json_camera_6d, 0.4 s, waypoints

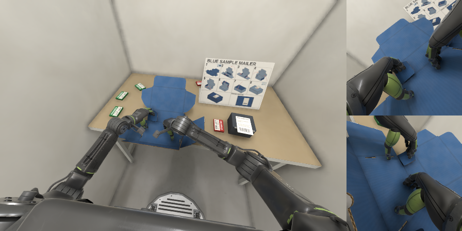R -25 101 667, 0 66 76, -41 -69 60, 71, tips 15 5 125, 21 89 125, 4 93 125, -13 90 122, -28 92 108. L -143 30 701, 23 38 90, -37 89 -28, 69, tips 15 -5 124, 21 -88 125, 4 -90 125, -12 -90 122, -28 -91 108. Base. Head 7 49. Camera 584, 0 -66 -75
{"right": {"position": [-0.025, 0.101, 0.667], "rotation": [-0.913, 0.306, -0.268, -0.407, -0.691, 0.598], "gripper": 0.071, "thumb": [0.015, 0.005, 0.125], "index": [0.021, 0.089, 0.125], "middle": [0.004, 0.093, 0.125], "ring": [-0.013, 0.090, 0.122], "little": [-0.028, 0.092, 0.108]}, "left": {"position": [-0.143, 0.030, 0.701], "rotation": [0.900, 0.265, -0.347, -0.369, 0.886, -0.279], "gripper": 0.069, "thumb": [0.015, -0.005, 0.124], "index": [0.021, -0.088, 0.125], "middle": [0.004, -0.090, 0.125], "ring": [-0.012, -0.090, 0.122], "little": [-0.028, -0.091, 0.108]}, "base": [0.000, 0.000, 0.000], "head": [0.117, 0.850]}

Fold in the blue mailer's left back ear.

{"right": {"position": [-0.023, 0.114, 0.678], "rotation": [-0.914, 0.304, -0.269, -0.406, -0.677, 0.614], "gripper": 0.057, "thumb": [0.016, 0.010, 0.124], "index": [0.021, 0.086, 0.125], "middle": [0.004, 0.093, 0.126], "ring": [-0.013, 0.090, 0.122], "little": [-0.028, 0.092, 0.108]}, "left": {"position": [-0.176, 0.034, 0.680], "rotation": [0.845, 0.319, -0.430, -0.472, 0.822, -0.318], "gripper": 0.071, "thumb": [0.015, -0.004, 0.124], "index": [0.021, -0.090, 0.125], "middle": [0.004, -0.090, 0.125], "ring": [-0.013, -0.090, 0.122], "little": [-0.028, -0.091, 0.109]}, "base": [0.000, 0.000, 0.000], "head": [0.117, 0.850]}
